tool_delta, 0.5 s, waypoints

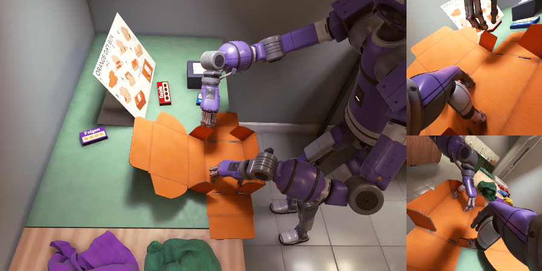R 79 855 787, -2 100 -6, -6 -6 -100, 27, tips 15 26 124, 21 67 125, 4 68 126, -13 68 122. L 148 955 601, 4 99 11, 92 1 -40, 75, tips 16 -4 125, 21 -92 126, 4 -96 124, -12 -94 122. Base. Camera 1773, 5 77 64, 100 -6 0

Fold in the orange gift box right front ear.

R495498544496499486501t500500500i500500500m500500500r500500500 L499505511498501500501t499501500i500500500m500503501r500500500 B500500500
